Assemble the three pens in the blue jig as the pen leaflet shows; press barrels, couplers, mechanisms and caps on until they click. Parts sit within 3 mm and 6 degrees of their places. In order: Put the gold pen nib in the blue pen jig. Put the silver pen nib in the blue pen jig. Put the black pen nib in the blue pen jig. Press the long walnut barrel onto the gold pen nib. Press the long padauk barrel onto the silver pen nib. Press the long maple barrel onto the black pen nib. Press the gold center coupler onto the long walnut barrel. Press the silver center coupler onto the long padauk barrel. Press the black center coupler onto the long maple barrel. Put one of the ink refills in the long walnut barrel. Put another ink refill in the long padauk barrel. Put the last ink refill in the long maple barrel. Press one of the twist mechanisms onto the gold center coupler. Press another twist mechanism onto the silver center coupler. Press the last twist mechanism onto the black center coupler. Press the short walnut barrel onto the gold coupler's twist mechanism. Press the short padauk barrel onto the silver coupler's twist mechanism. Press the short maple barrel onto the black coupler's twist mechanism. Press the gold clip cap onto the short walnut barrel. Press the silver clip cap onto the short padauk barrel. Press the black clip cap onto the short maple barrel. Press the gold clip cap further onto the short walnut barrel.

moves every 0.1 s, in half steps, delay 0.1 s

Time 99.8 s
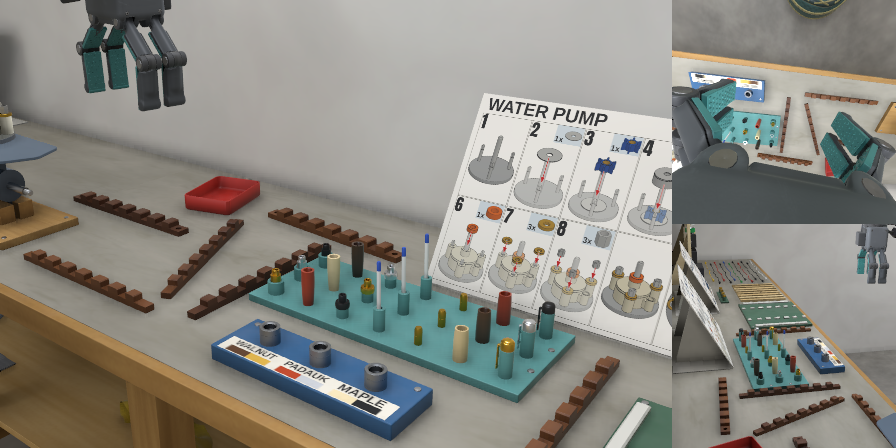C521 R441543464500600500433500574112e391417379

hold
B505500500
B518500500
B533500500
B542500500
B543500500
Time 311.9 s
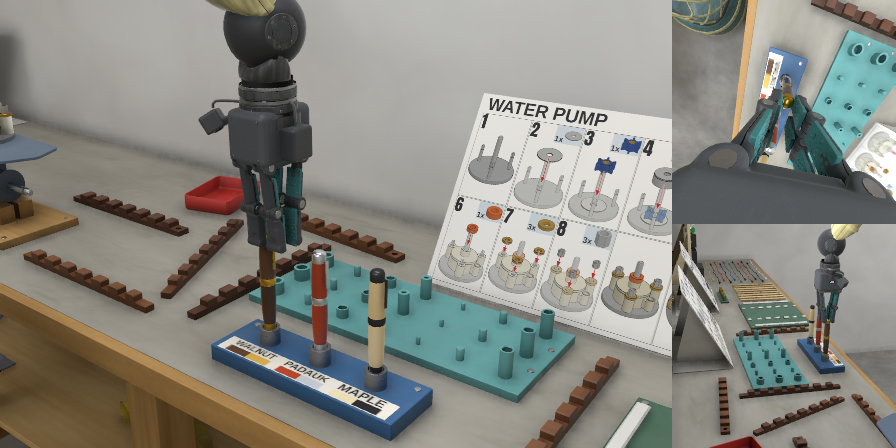C521 R479581458501600501561499579015e413431418

R500502500
R504504500500500502500
R506504502498500504510
R504504500498500504503
hold
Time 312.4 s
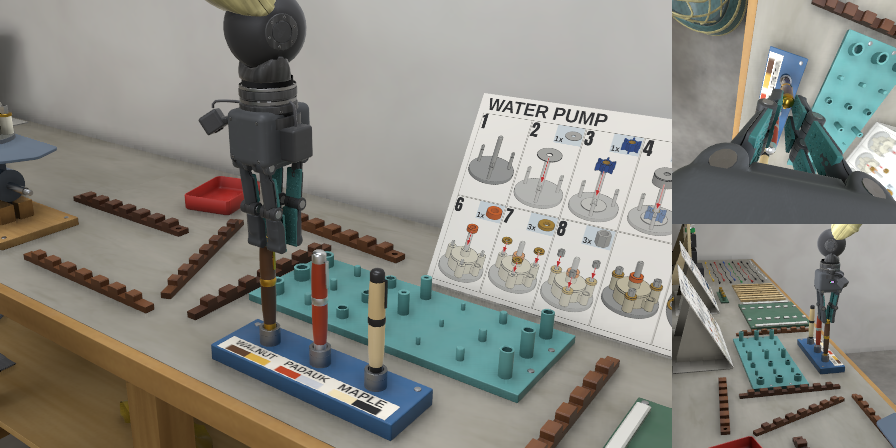C521 R480581458501600500561499579015e414432418

R500498500
R498494500
R498494500
R500496500
R500496500
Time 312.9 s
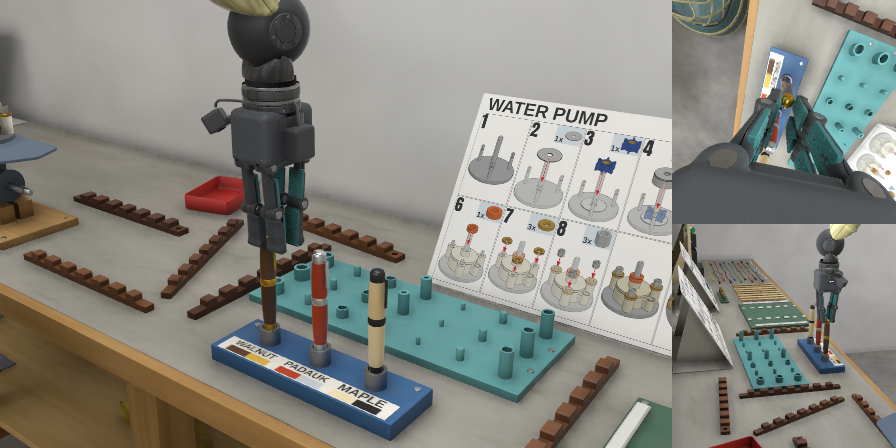C521 R480581458500600500561500579018e414432418

R500494500
R500482500
R500470500500498500522
R502454498500484500500
R506442494500466500540
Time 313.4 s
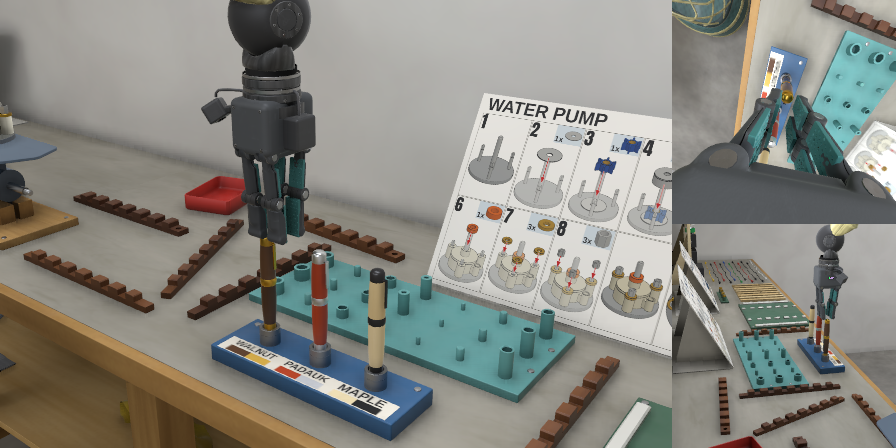C521 R480577458500600500561500579018e412430416

R513442487500444500540
R517452481500424500540
R521462479500412502540
R525466476500408500531
R524472474500406500500
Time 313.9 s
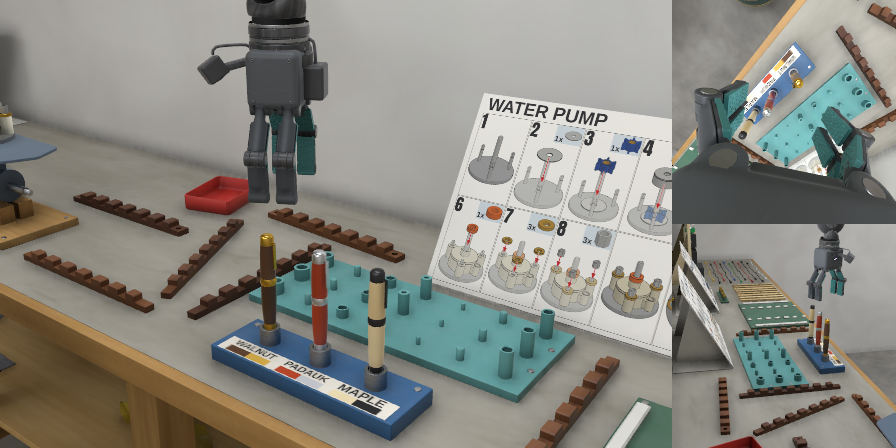C521 R483565455501600500517500599092e417422399

R523478475500408500500
R521486479500414500500e563506416
R519490481500424500500
R513494485500446500500
R508496492498466500500
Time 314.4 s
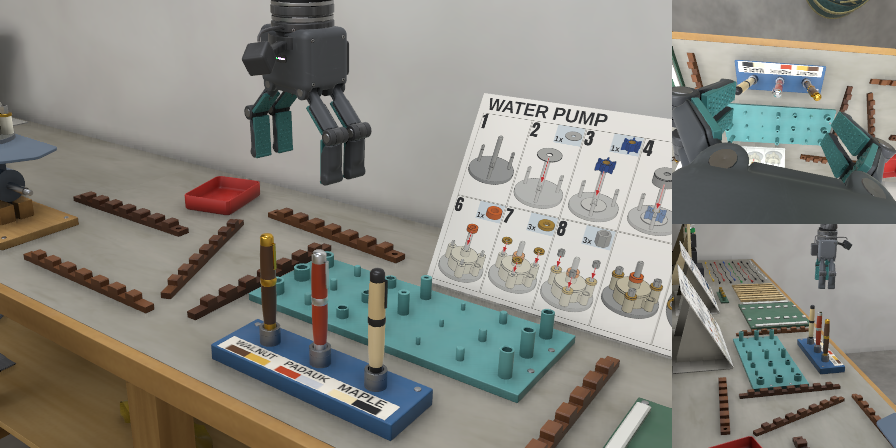C521 R490558448500600501432500573112e434422376

R502498498498484500500
hold
R500500500500500500500
hold
hold
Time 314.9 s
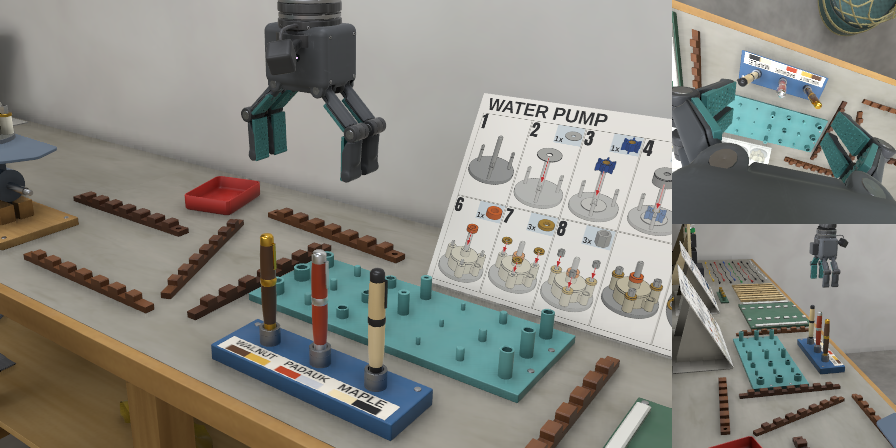C521 R491558447500600500421500561112e437423372

hold
hold
hold
hold
hold
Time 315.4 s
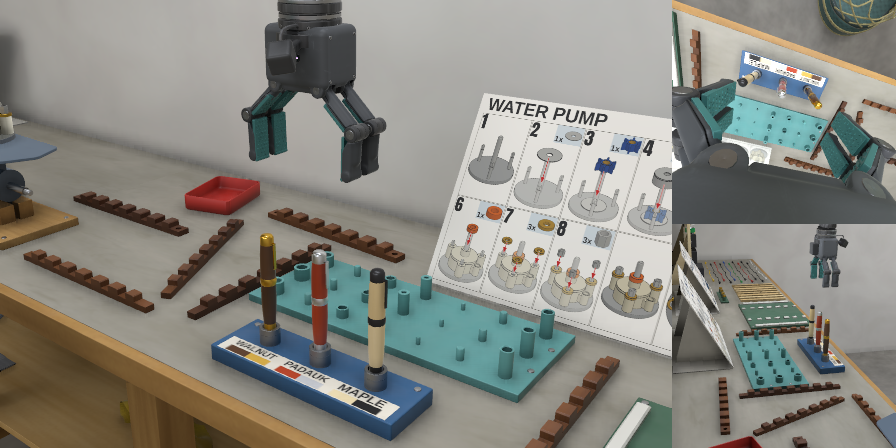C521 R491558447500600500421500562112e437423372

hold
hold
hold
hold
hold
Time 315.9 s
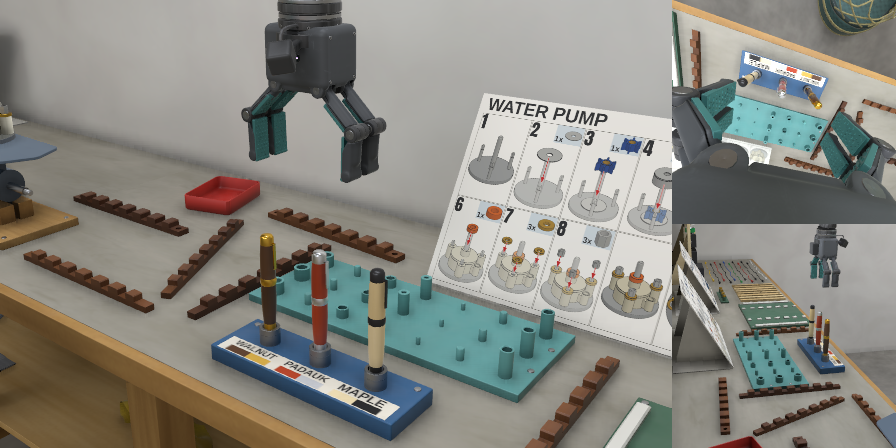C521 R491558447500600500421500562112e437423372

done
